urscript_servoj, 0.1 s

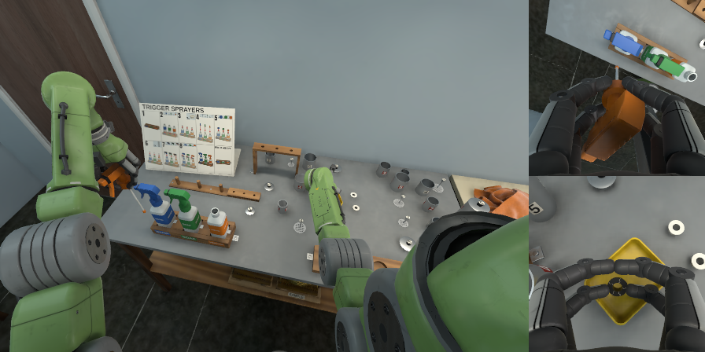R joints 23 4 50 28 140 63 -64, 591 -498 44, 32 -48 -82, -83 -56 0, 0, tips 18 -9 126, 18 5 124, -18 18 130, -18 -18 131. L joints -4 40 59 13 58 -146 142, 649 162 333, 0 0 -100, -18 -98 0, 11, tips 18 13 146, 18 -14 146, -18 -14 145, -18 14 146. Torso joints 784. Base. Head -22 48. Camera 108 -30 829, 62 -25 -74, -37 -93 0
servoj([0.3987, 0.0639, 0.8669, 0.4959, 2.4440, 1.0929, -1.1257]) # right
rq_move(255) # right
set_thumb([0.018, -0.009, 0.126]) # right
set_index([0.018, 0.005, 0.124]) # right
set_middle([-0.018, 0.018, 0.130]) # right
set_ring([-0.018, -0.018, 0.131]) # right
servoj([-0.0630, 0.7035, 1.0257, 0.2294, 1.0204, -2.5509, 2.4728]) # left
rq_move(233) # left
set_thumb([0.018, 0.013, 0.146]) # left
set_index([0.018, -0.014, 0.146]) # left
set_middle([-0.018, -0.014, 0.145]) # left
set_ring([-0.018, 0.014, 0.146]) # left
set_torso([0.784])
set_base([0.000, 0.000, 0.0000])
set_head([-0.3815, 0.8348])

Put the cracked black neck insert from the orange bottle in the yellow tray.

servoj([0.3992, 0.0853, 0.8255, 0.4842, 2.4462, 1.0581, -1.1008]) # right
set_thumb([0.018, -0.010, 0.126]) # right
set_index([0.018, 0.005, 0.125]) # right
set_middle([-0.018, 0.004, 0.122]) # right
set_ring([-0.018, -0.004, 0.123]) # right
rq_move(255) # left
set_thumb([0.018, 0.006, 0.143]) # left
set_index([0.022, 0.000, 0.140]) # left
set_middle([-0.014, -0.005, 0.141]) # left
set_ring([-0.014, 0.001, 0.141]) # left
